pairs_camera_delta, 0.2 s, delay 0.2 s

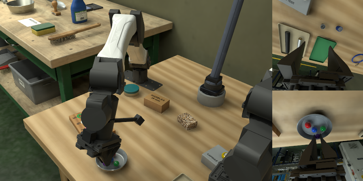R -82 193 770, -20 94 28, 76 33 -56, 15. L 244 204 593, 0 83 56, 76 36 -54, 75. Camera 599, 0 -85 -53

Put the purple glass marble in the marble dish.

R: position x=+0 y=+5 z=+5 rotation rx=+0.8 ry=+0.1 rz=-0.1 grip=-2
